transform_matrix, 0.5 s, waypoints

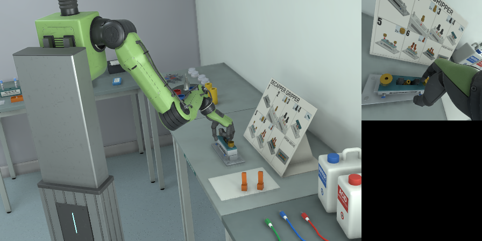R 351 -430 89, 1 7 -100, 8 -99 -7, 27, tips 15 17 124, 16 74 125, 6 43 74, -10 40 66. Base. Camera -1420 -999 979, 85 36 -39, 35 -93 -10
matrix: 0.996 0.084 0.012 0.351 0.083 -0.994 0.074 -0.430 0.018 -0.073 -0.997 0.089; gripper: 0.027; thumb: 0.015 0.017 0.124; index: 0.016 0.074 0.125; middle: 0.006 0.043 0.074; ring: -0.010 0.040 0.066
base: 0.000 0.000 0.000

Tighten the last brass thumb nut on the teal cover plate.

matrix: 0.996 0.086 0.005 0.350 0.085 -0.995 0.054 -0.443 0.010 -0.054 -0.999 0.089; gripper: 0.029; index: 0.015 0.080 0.125; ring: -0.010 0.041 0.065
